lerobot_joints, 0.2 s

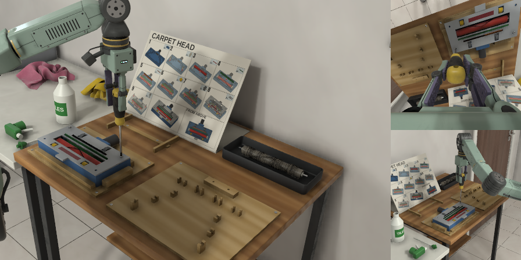R joints -66 109 67 93 69 111 162, 684 139 213, 0 0 -100, 27 96 0, 31. Torso joints 601. Base. Camera 20 -667 706, 68 55 -48, 65 -76 4
{"j1.pos": -66.5, "j2.pos": 108.8, "j3.pos": 67.0, "j4.pos": 92.5, "j5.pos": 69.0, "j6.pos": 110.9, "j7.pos": 162.0, "grip.pos": 26, "t1.pos": 601.0, "forward.pos": 0.0, "left.pos": 0.0, "turn_left.pos": 0.0}

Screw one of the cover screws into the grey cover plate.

{"j1.pos": -66.4, "j2.pos": 109.9, "j3.pos": 67.4, "j4.pos": 91.6, "j5.pos": 67.9, "j6.pos": 110.9, "j7.pos": 156.6, "grip.pos": 18, "t1.pos": 601.2, "forward.pos": 0.0, "left.pos": 0.0, "turn_left.pos": 0.0}
